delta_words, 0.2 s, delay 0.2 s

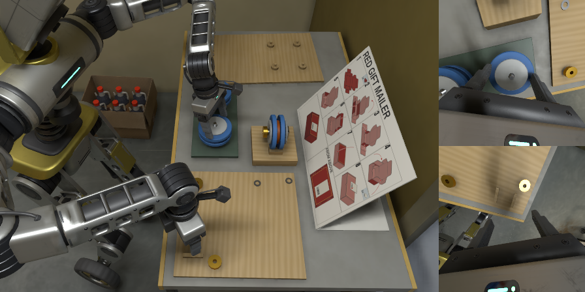R -72 767 332, 0 100 0, 49 0 -87, 81. L -7 827 696, 19 98 -9, -44 0 -90, 83. Base. Camera 909, 0 80 60, 100 0 0

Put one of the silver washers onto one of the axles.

R right 0 L up 44 tipaway 0 B500500500
